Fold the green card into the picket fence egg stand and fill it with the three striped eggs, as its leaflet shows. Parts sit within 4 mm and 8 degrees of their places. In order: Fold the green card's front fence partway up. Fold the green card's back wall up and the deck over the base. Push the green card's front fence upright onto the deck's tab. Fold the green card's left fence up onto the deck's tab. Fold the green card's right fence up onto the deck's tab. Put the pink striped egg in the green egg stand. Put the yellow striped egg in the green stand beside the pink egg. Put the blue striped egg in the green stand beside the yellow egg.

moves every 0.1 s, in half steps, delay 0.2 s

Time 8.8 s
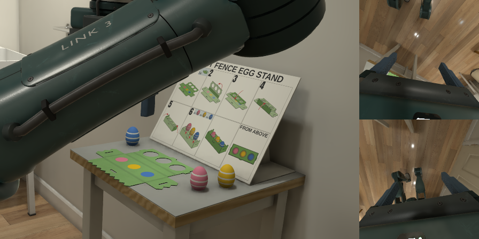C515 R479535399500600501589500454110e514495334 L408543445501600500411501546110e333500448

hold
B502501499
B506504496
B512509492
B519514488
B526519484
B531523481
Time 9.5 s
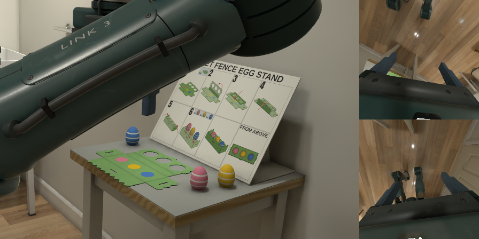C515 R479535402500600501588501453110e514495336 L409543449501600500412501547110e334500451

B536526477
B541529474
B545531472
B549534470
B551536468
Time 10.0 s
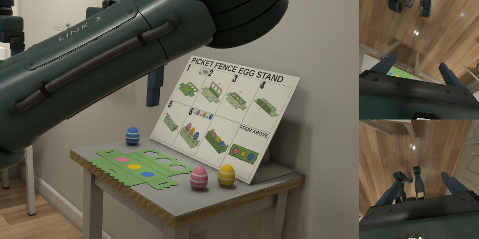C515 R481535417500600501584501446110e511495347 L414543469501600500416501554110e339500475

B553537467
B554537466
B554538466
B554538466
B552536467
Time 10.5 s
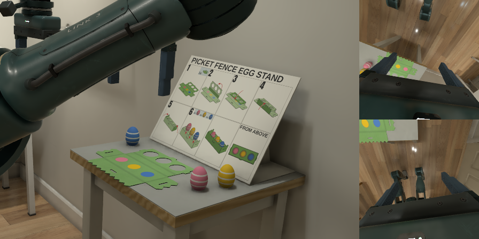C515 R486535439500600501577501437110e507495366 L426543499501600500423501564110e351500513

B550534469
B547533471
B544531473
B539528475
B534524478
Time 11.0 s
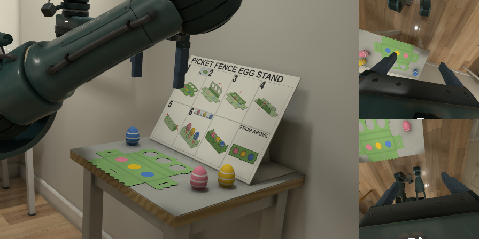C515 R493535459500600501570501428110e506495385 L440543526501600500431501572110e368500549

B528520482
B523516486
B516512490
B510508493
hold
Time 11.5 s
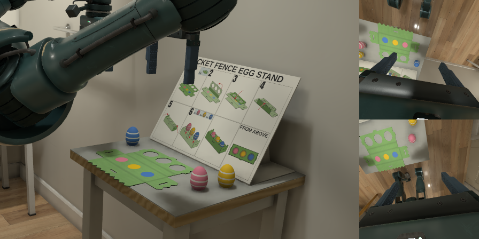C515 R498535471500600501565500424110e506495397 L450543541501600500436501576110e381500571

hold
hold
hold
hold
hold
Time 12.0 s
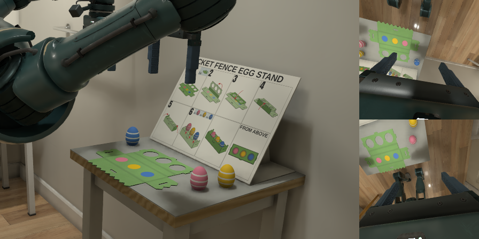C515 R499535472500600501564500423110e506495399 L451543542501600500436501577110e383500574

R496502503500500502500
R491504506503500506500
R482508511506500509500
R470512517508498513500e502502500
R461514523509498519500e500500502
R450514529512500524500e502504502
R441514534515502530500e507508503
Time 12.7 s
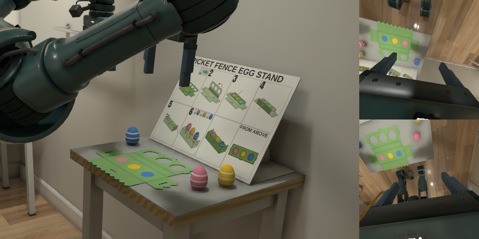C515 R495537474494600504564507424110e507496399 L451543542501600500436501577110e383500574

R431512538518504536500e506510501
R424506541519508541500e506510501
R418502542518510546500e507512503
R416492544518514550500e509512503
R417484548517520554500e509514503
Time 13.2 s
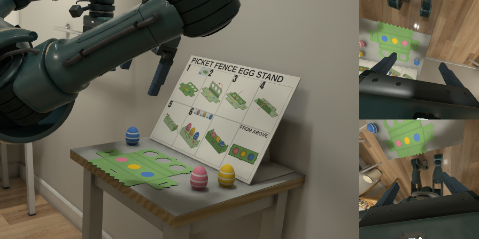C515 R479540484467593518556534425110e508497400 L451543542501600500436501577110e383500574

R421476552516526558500e509514503
R428468555512532563500e509516503
R440462557509538563500e511518502
R457460560505544566500e511520502
R476462563499550567500e511518502
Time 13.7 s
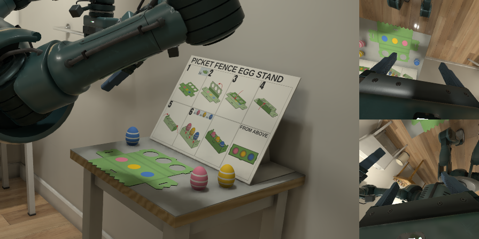C515 R459536496434564540517564425110e510500401 L451543542501600500436501577110e383500574

R498466563491556568500e509518503
R519474564483562570500e509518503
R537488563473566571500e509518503
R552504558466570575500e509516507
R565518550458572578500
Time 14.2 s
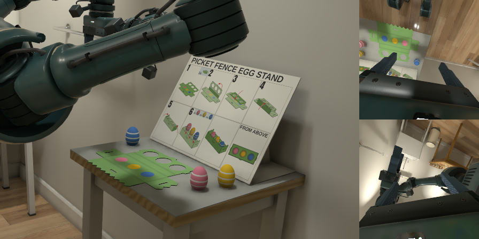C515 R454527512434525571446550432110e512504402 L451543542501600500436501577110e383500574

R575532538453574583500
R577546526449576585500
R577558512448578588500
R572566496450580589500
R566572481454582587500
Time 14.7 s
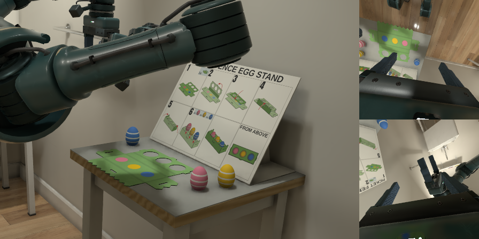C515 R471532524474523594406473480110e514508404 L451543542501600500436501577110e383500574

R553572467457580580500e502500510
R541570455460576574500
R532566446460576565500
R522562440463572557500
R513558435465570548500
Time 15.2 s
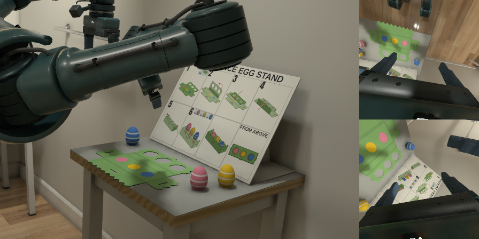C515 R486550518510555583463425554110e515509406 L451543542501600500436501577110e383500574

R507550432466566542500e504504510
R503542433469560534500e504506510
R499536435470554527500e504504510
R496528438473548521500e501500508
R494522442476542516500e501500506
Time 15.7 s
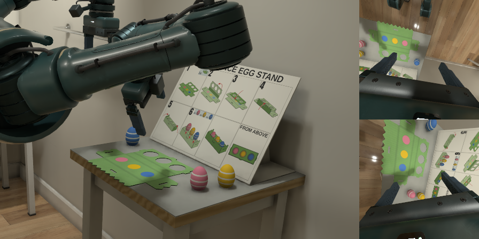C515 R490564501522583551535444575110e515509408 L451543542501600500436501577110e383500574

R496516450480536513500e501500504
R495512458483530509500e501500506
R497508468487524506500e499500506
R496504476488516504500e501500504
R500502486492510503500
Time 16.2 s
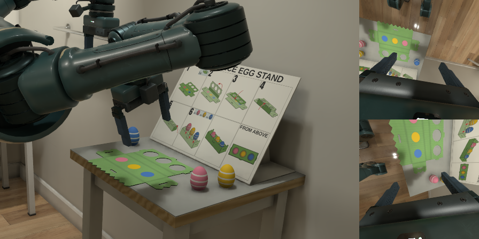C515 R488570487523594526568466565110e515509410 L451543542501600500436501577110e383500574

R499502494
hold
R500500500
hold
R500500500500500500460 L500502500500500500460
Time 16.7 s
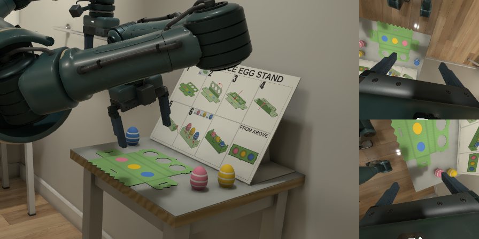C515 R488571484522596518574471561110e515510410 L451543542501600500436501577110e383500574

R495504505502500498460 L504514497494488501460
R490510512502500498460 L509530492488474502460
R485514519502500498460 L513542492484466501460
R483516521 L512544490484466501460
R480518524502500498500 L512542490482466501463
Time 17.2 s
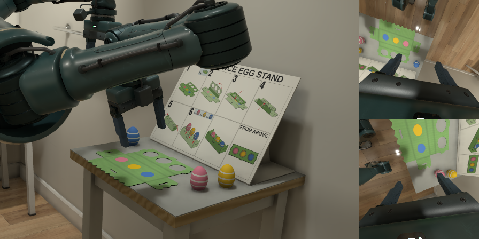C515 R486572485523595519574470561086e515509412 L452547541500600495428504569082e384502574

R478522526 L512542490482464503500
R476524528504498497500 L513542492482464503500
R474524529504498497500 L513540492484466501500e495516507
R472522529504500497500 L513540492484466501500
R474522529504500497500 L515540491484466501500
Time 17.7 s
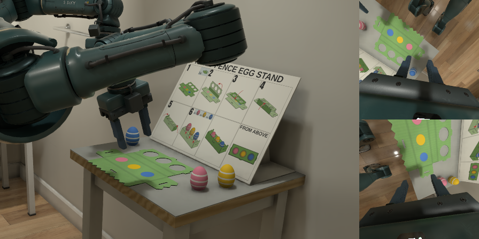C515 R481577492525594521573467560060e516510424 L456558539503598479410511542040e384508577

R475524531504500497500 L515542491482464501500
R475524531502500498500e487502555 L515542491482464501500
R474524529502500498500 L515542491484466501500
R475522531503500495500 L515542491484466503500
R474524529 L515540491484466503500
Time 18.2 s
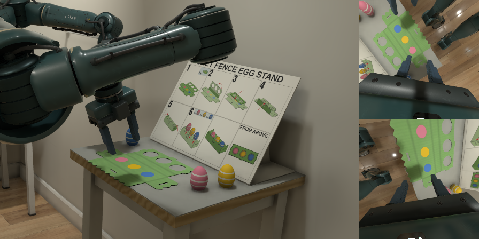C515 R474583500528593523572464560060e513511438 L459569537510594466401514509040e383514579

R474524529504500497500 L515540491484464501500
R476522528504500497500 L515540491484464501500
R478520526 L515542491482466501500e493518505
R480520526502500498500 L515540493482466501500
R481518521502498498500 L515540493484464501500
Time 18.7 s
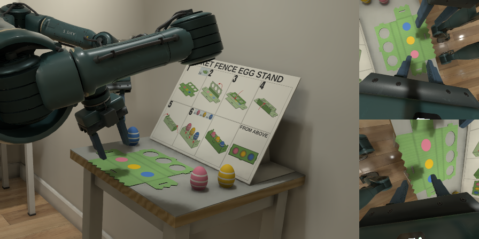C515 R468589507531592525571460559060e509514451 L463579535521588458403511476040e382520581

R483514519502498498500 L515540493484464501500
R486512514502500498500 L517540493484466501500
R490510512 L517538495484468501500
R491508510502500500500 L513536496484468503500
R495506507 L510524496490478502500
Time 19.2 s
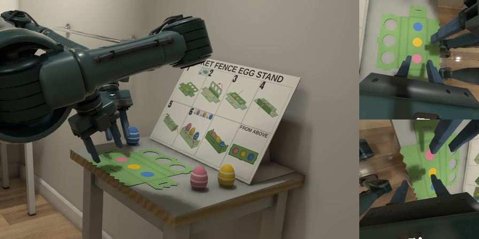C515 R464593512532591526570458558060e505517459 L468590533534581453415504447040e381526582

L504510497
R500500500
L500500500500500500500
hold
hold
hold
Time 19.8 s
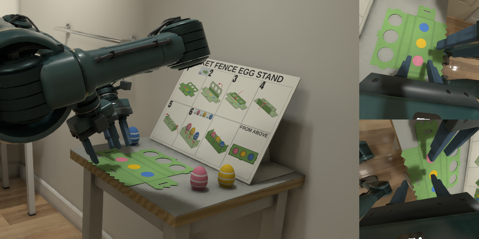C515 R463594513532591527570458558060e504518461 L469594532539579453423500436040e381528583

R500506498 L500514502
R498510498 L501526504
R497514496 L501530506
R498512498 L503526504
R498510498 L502524502
R498508498 L500520500
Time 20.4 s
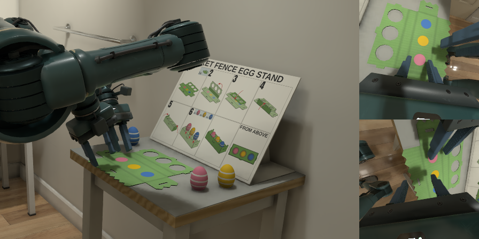C515 R463596513532591527570458558060e504519462 L470599533539579452423500436040e381530583

L491512493
L484506488
L484506488
hold
hold
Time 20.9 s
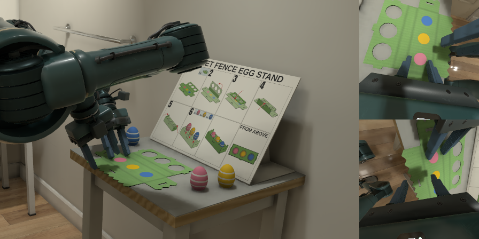C515 R462598512532591527570458558060e504520462 L468601532540579453423500436040e381532583

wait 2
R502512500 L498508498e506496499
R504524501500498500500 L500510500500498502500
R507528505
R507522507
R510510509
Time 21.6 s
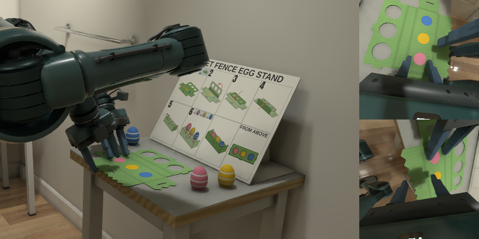C515 R463601513532591527569458559060e504521463 L468601532540579453424500436040e381531583

R510498509
R509490507
R505488503
R505482505e497482496
R505476505
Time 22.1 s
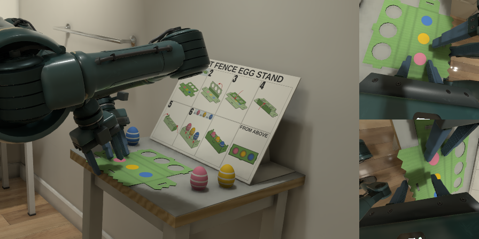C515 R464602514532591527569458559060e505522462 L468601532540579453424500435040e381531583

R510470509
R512468512
R519466517
R524468522
R529472526
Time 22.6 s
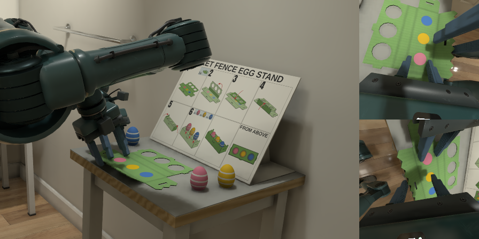C515 R466595515532591527569458559060e505518460 L468601532540579453424500435040e381531583

R531476525
R519474517
R508468509500500500520
R516480522490500512500
R531496539480500524500
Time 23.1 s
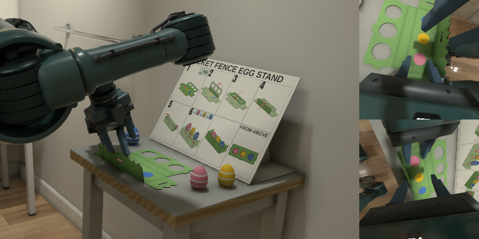C515 R471588520532591527569458559060e506515457 L469601532541579453424500435040e381531583

R539506552475500531500 L496500501
R537508555475500531500 L492490503500502502503
R540510556472500529500 L486486512
R542518556474500529500 L479490522
R546538555481500521500e470546550 L476500526
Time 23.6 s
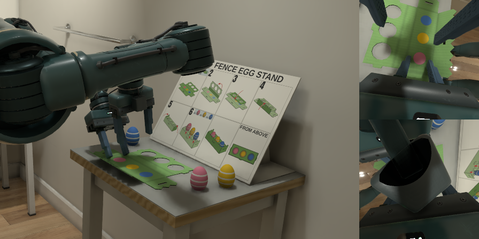C515 R479587531510599509576486564080e507520459 L468600533540579453423500436043e380531583

R547560549488500514500e467552548 L478508524
R534566533e475548535 L486516514
R519560515e488538516 L495522505
R509542505e497520505 L500516500
R504528501
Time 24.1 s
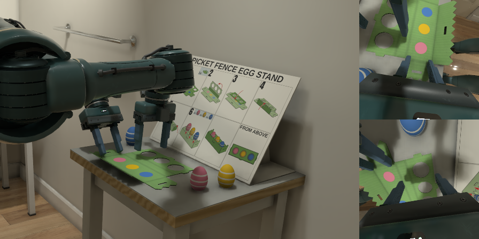C515 R489599543495600496576506565080e499532471 L463601538540579453423500436043e374532584

R503514504
R500506502500500500500
hold
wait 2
R496504499
R489504498
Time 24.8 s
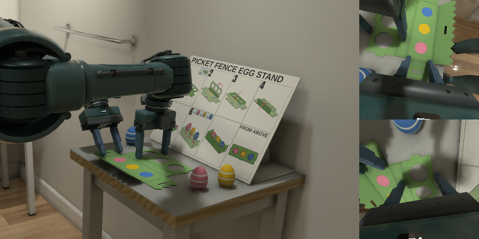C515 R489603543496600497576505565080e499535471 L463601538540579453423501436043e373532584

R490502500498498502500
R492500499
R496494501
R498486500
R500488502
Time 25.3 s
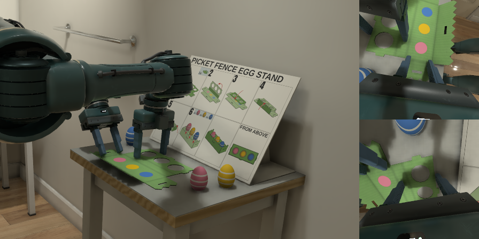C515 R488603543496600497576505565081e499535471 L463601538540578453423500436043e373532584

R503496504
R505508503
R502516502
R500514498
R495504497
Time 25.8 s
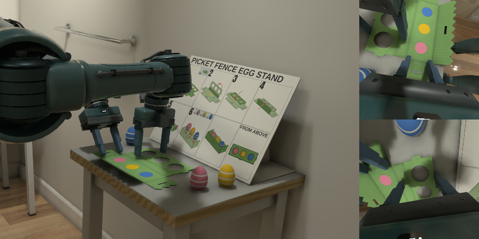C515 R489602543496600496576506565080e499535471 L463601538540578453423500436043e373532584

R495494497
R497486496
R497482496
R495480497
R495478497
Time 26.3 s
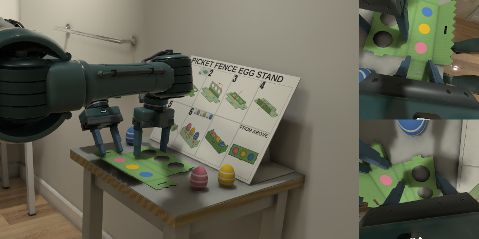C515 R488601542496600497576505565081e499535471 L463601538540578453423500436043e373532584

R493478495
R493476495e503480493
R491474493
R488474492
R488474492
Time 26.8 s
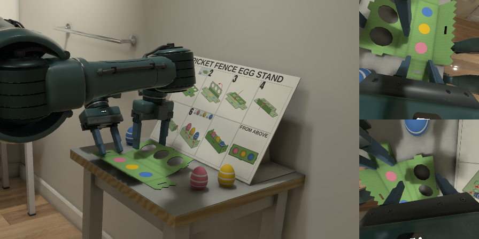C515 R487595541496600497576505565081e500531470 L463601538540578453423501436043e373532584

R491484493
R495494497
hold
hold
R491488493
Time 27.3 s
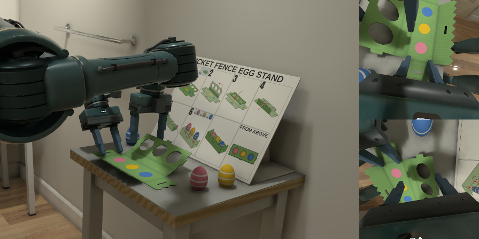C515 R486591540496600497576505565081e501528469 L463601538540578453423500436043e373532584

R484476488
R477468482
R470468477
R462474468e511474480
R457484463
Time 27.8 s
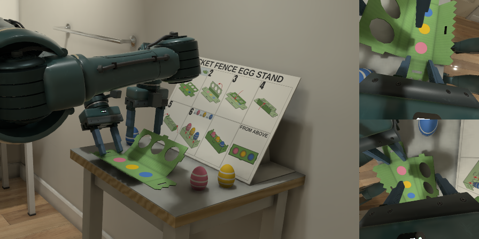C515 R482586537496600497576505565081e502526467 L463601538540578453423501436043e373532584

R455496459
R453504461
R462506468500500500500
R474504476502500498500
R479508481503500495500
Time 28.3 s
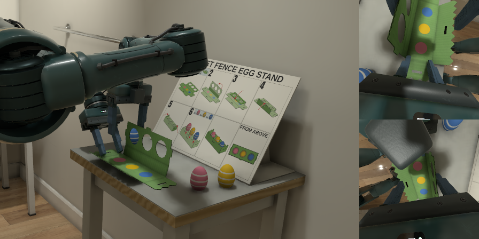C515 R471583528496600497576505565081e505522462 L463601538540578453423501436043e373532584

R479512483505500493500
R479518481509500490500e501488494
R479524481512500488500e499488496
R479532481514500486500e498492500
R481540483514500486500e495498507
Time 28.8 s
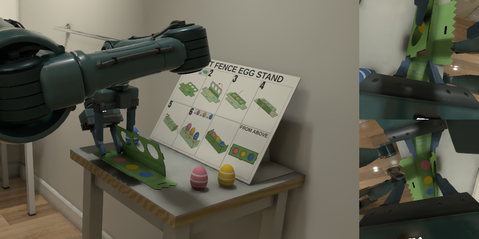C515 R465586523503600503576496565081e505520460 L463601538540578453423501436043e373532584

R486542488513500484500
R488542492513500484500
R495538497512500486500
R498530498511500490500
R500518502505500495500
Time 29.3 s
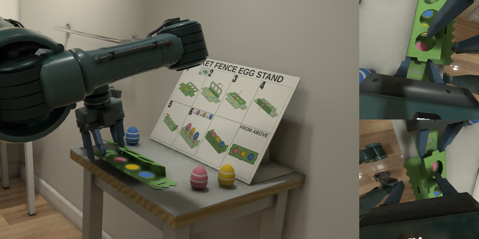C515 R461596519519597516574476563080e504518462 L463601538540579453423501436043e374532584

hold
hold
hold
hold
R509502507498500502460
R516500513497500505460
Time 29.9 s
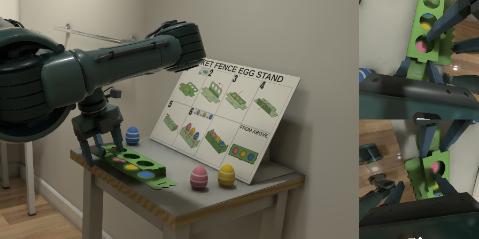C515 R461599519522596519573471562080e503520464 L463601538540578453423501436043e373532584

R521498517491500510460
R521494517487500516460
R521494517483500519460
R519496515483500519460
R512498510488500514466
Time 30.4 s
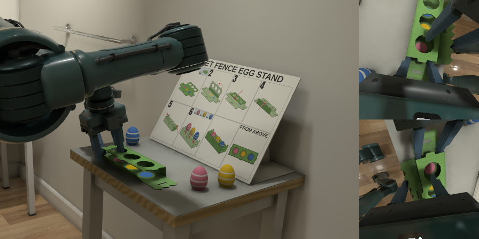C515 R464597522516598514574479564052e505521462 L463601538540578453423501436043e373532584

hold
hold
hold
hold
hold
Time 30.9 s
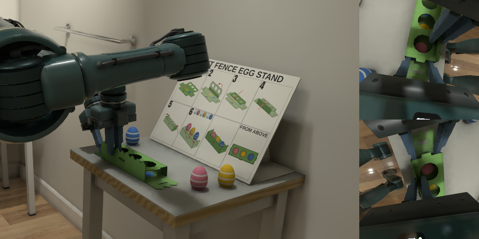C515 R466596523506600505575492565011e505523462 L463601538540578453424501435043e373532584

R505498503500500500540
R502494502498500502540
R500488502497500505540
R502486502495500505540
R509488507493500507540
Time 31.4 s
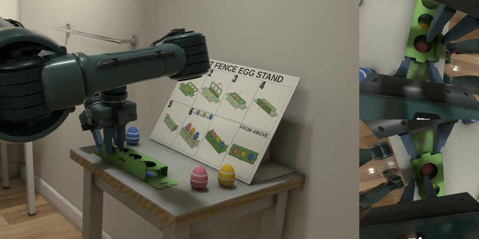C515 R466596523505600504575494566030e506523461 L463601538540578453424501435043e373532584

R512494510493500507540
R516500513497500505534
R516502513
R517504515e497500505
R514506514e495500507
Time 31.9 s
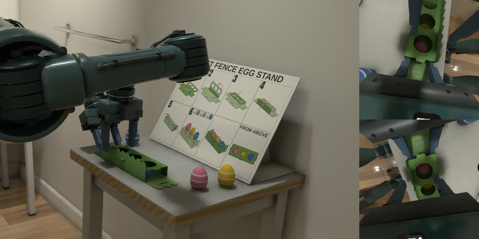C515 R469593525500600500575500566075e506524462 L463601538540578453424501435043e373532584

R510504509e497500505
R505502503
hold
hold
R502512502500500500496 L498504498500498502496
R502522502 L496494501
